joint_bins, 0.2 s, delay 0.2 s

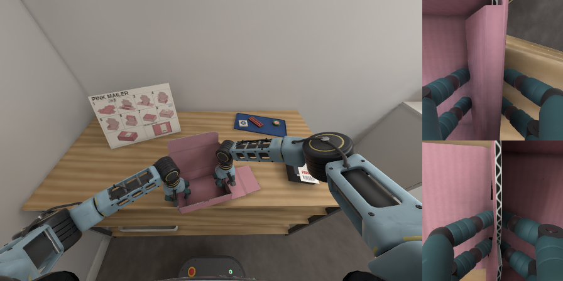R joints 77 13 -117 72 90 -61 -49, 463 -62 820, -7 -1 -100, -33 94 1, 0, tips 19 -3 128, 19 9 128, -19 6 128, -19 -6 128. L joints 29 36 -58 102 43 -88 -21, 397 150 823, 0 0 -100, -28 96 0, 33, tips 19 18 131, 19 -31 131, -19 -32 131, -19 10 132. Torso joints 788. Base. Head 0 48. Camera 133 0 1486, 67 0 -74, 0 -100 0

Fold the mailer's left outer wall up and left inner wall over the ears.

128 128 128 128 128 128 128 0 128 128 128 128 128 128 128 128 127 128 129 127 128 128 128 128 128 128 128 0 128 123 125 128 137 121 128 137 121 128 120 119 128 128 128 128 128 128
